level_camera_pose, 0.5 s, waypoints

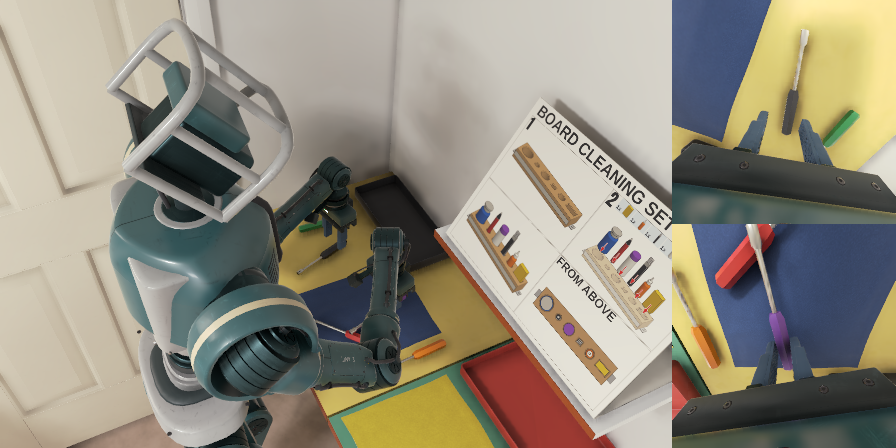R 120 1250 971, 10 99 4, -61 3 79, 19. L -12 1235 1156, 0 100 -2, -62 1 79, 44. Base. Camera 2078, -1 72 70, 100 1 0
R530812493510599504439503579019 L497809539500600498438501579044 B500500500

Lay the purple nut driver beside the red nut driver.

R509811497502600499401502487000 L496809542500600499431501573047
